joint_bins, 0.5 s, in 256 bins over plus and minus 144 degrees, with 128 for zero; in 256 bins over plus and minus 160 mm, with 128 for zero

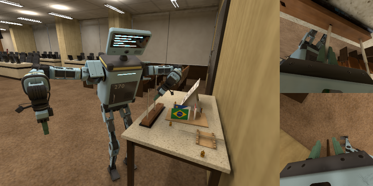R joints 54 100 -41 99 -83 79 91, 357 -600 160, 0 0 -100, -100 -4 0, 38. L joints 121 63 -108 127 123 -72 -84, 299 199 162, -44 -39 -81, 67 -75 0, 11. Torso joints 440. Base. Camera 1129 -535 568, -78 54 -31, 56 83 2

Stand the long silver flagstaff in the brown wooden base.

128 128 128 128 128 128 128 88 127 128 127 128 127 129 128 17 128 128 128 128
